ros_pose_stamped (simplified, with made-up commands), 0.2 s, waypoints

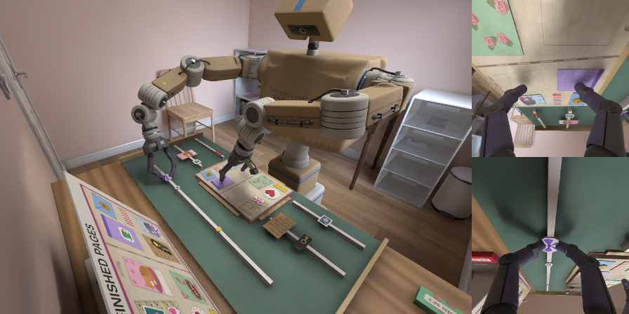R 544 -211 36, 1 43 -90, -100 1 0, 15, tips 0 -16 146, 0 16 146. L 356 -46 48, -8 -41 -91, 100 -8 -5, 80, tips 0 49 146, 0 -48 147. Base. Camera 798 448 524, -58 -63 -52, -74 67 2
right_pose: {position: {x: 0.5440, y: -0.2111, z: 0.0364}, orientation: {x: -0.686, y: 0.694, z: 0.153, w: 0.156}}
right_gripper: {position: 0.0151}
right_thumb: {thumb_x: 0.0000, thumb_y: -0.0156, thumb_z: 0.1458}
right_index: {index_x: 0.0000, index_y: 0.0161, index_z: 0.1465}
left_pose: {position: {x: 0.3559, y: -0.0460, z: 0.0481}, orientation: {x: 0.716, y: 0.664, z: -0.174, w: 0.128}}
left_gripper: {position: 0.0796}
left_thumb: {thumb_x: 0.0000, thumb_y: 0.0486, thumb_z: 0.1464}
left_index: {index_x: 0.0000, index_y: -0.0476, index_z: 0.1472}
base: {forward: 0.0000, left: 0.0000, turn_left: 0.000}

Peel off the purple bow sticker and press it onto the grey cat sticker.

right_pose: {position: {x: 0.5443, y: -0.2107, z: 0.0454}, orientation: {x: -0.686, y: 0.694, z: 0.153, w: 0.156}}
right_gripper: {position: 0.0005}
right_thumb: {thumb_x: 0.0000, thumb_y: -0.0139, thumb_z: 0.1452}
right_index: {index_x: 0.0000, index_y: 0.0133, index_z: 0.1455}
left_pose: {position: {x: 0.3585, y: -0.0328, z: 0.0616}, orientation: {x: 0.715, y: 0.665, z: -0.175, w: 0.127}}
left_gripper: {position: 0.0966}
left_thumb: {thumb_x: 0.0000, thumb_y: 0.0576, thumb_z: 0.1454}
left_index: {index_x: 0.0000, index_y: -0.0552, index_z: 0.1470}
